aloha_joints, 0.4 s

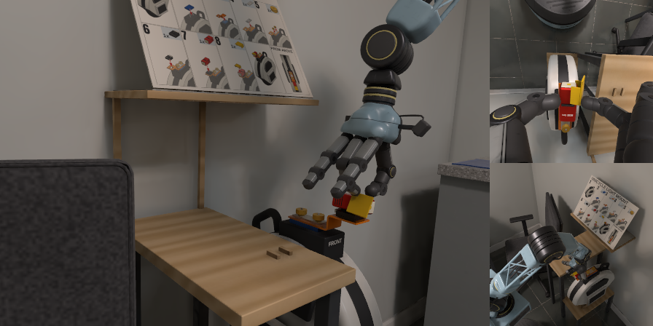R joints 56 33 41 125 -23 32 -75, 552 -143 897, 4 15 -99, 24 96 16, 32, tips 0 -30 158, 30 120 161, 0 26 159, -30 124 158. Torso joints 487. Base. Camera 307 559 1059, 60 -79 -15, -79 -61 3
[0.974, 0.576, 0.724, 2.188, -0.408, 0.553, -1.302, 0.21, 0.000, -0.030, 0.158, 0.030, 0.120, 0.161, 0.000, 0.026, 0.159, -0.030, 0.124, 0.158, 0.487, 0.000, 0.000, 0.000]

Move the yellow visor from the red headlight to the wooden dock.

[0.967, 0.574, 0.724, 2.191, -0.406, 0.551, -1.295, 0.16, 0.000, -0.027, 0.158, 0.030, 0.125, 0.157, 0.000, 0.023, 0.160, -0.030, 0.124, 0.157, 0.487, 0.000, 0.000, 0.000]
